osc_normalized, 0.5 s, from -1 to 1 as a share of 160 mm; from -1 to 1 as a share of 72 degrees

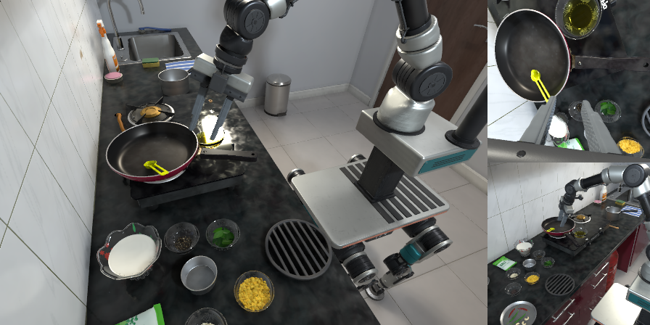R 654 -28 276, 37 -4 -93, -78 52 -33, 45. Camera 753 521 664, -26 -69 -67, -94 34 2

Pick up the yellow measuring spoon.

[0.409, 0.131, -0.113, -0.346, 0.162, 0.424, 0.39]
